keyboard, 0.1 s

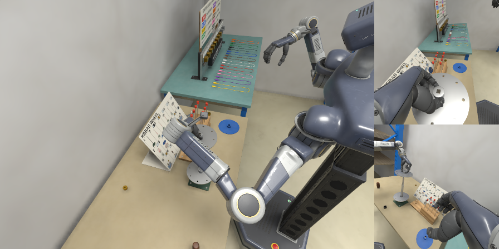R 437 520 969, -23 91 -35, -97 -26 -3, 50, tips 15 14 124, 21 80 125, 4 79 126, -12 80 122, -28 82 109. L 28 644 584, 47 87 12, 24 0 -97, 13, tips 15 -28 124, 16 -67 125, 7 -45 63, -10 -43 56, -22 -42 50. Base. Camera 1753, -3 71 71, 100 4 0

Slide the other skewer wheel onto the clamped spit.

R> x1 L> d1 f3 x13
